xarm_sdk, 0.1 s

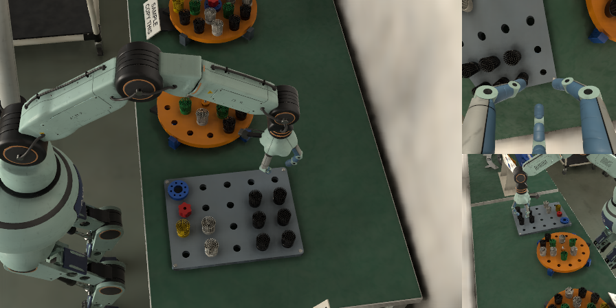R 591 -54 136, 1 1 -100, 70 72 1, 50, tips 0 -33 147, 29 17 147, -29 17 147. Base. Camera 310 -954 1649, 9 52 -85, 99 -13 3
arm.set_servo_cartesian([590.6, -54.4, 136.0, 179.3, 0.2, 135.7])
arm.set_gripper_position(301)
arm.move_thumb(0.0, -32.6, 146.5)
arm.move_index(28.8, 16.5, 146.7)
arm.move_middle(-29.0, 17.1, 146.6)
base.move(0.0, 0.0, 0.0)

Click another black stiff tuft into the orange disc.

arm.set_servo_cartesian([597.5, -94.1, 120.6, 179.3, 0.2, 136.1])
arm.set_gripper_position(302)
arm.move_thumb(0.0, -32.2, 146.3)
arm.move_index(28.9, 16.9, 146.9)
arm.move_middle(-28.9, 16.9, 146.6)
